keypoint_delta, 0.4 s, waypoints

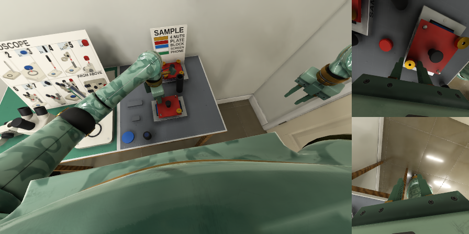R 497 436 280, 0 100 1, 65 1 -76, 37. L -86 511 328, 0 100 -1, 31 -1 -95, 34. Base. Camera 574, 0 92 40, 100 0 0

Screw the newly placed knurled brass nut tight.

R500500500 L499501501530500533472500466 B500500500
